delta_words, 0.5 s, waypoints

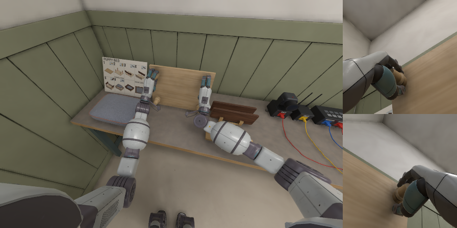R 217 440 628, 25 0 97, 0 -100 0, 58, tips 22 19 152, 34 97 154, 9 97 154. L -109 442 714, 25 3 97, -1 100 -3, 36, tips 21 -34 152, 35 -90 155, 8 -91 156. Base. Head 5 50. Camera 1526, 0 76 64, 100 0 0

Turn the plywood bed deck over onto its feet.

R right 1 down 2 away 2 tipaway 0 open 16t499491501i500506500m500506500 L right 2 down 6 away 2 tipaway 1 close 15t505468489i496524493m500524490 B500500500 E500500
